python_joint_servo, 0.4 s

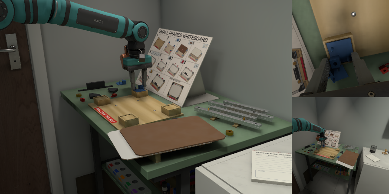R joints -5 14 94 0 72 -79, 788 62 849, 0 0 -100, -99 10 0, 40. Base. Camera 58 -1116 1258, 52 80 -32, 83 -56 -5
arm.servo_j([-0.086, 0.250, 1.637, -0.003, 1.250, -1.384])
arm.gripper.move(0.040)
base.move(0.000, 0.000, 0.000)

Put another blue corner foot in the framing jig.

arm.servo_j([-0.087, 0.247, 1.613, -0.003, 1.279, -1.391])
arm.gripper.move(0.047)
